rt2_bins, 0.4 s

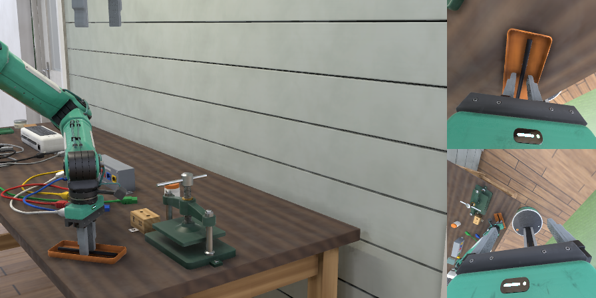R 578 9 563, 0 0 -100, 0 -100 0, 110. L 377 266 20, 0 1 -100, 0 -100 -1, 24. Camera 1049 -886 560, -26 94 -22, 96 27 -1

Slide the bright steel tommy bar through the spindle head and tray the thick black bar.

0 128 128 128 128 128 128 0 128 127 171 129 127 128 118
